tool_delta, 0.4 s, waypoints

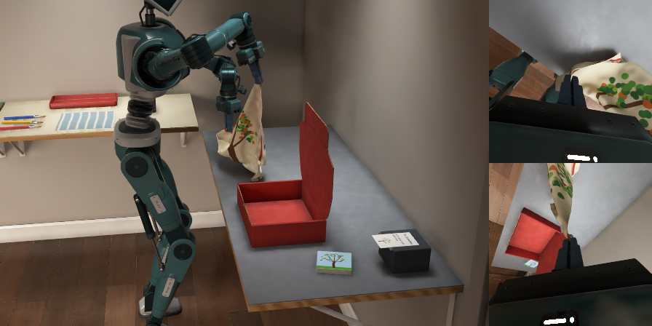R 47 597 2234, 30 95 -1, 50 -15 85, 2. L -66 846 2441, 0 100 -1, 58 -1 -82, 2. Base. Camera 996, 0 38 93, 100 1 0

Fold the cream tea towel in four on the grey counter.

R526496519504508478498 L546428458501500515499 B500500500
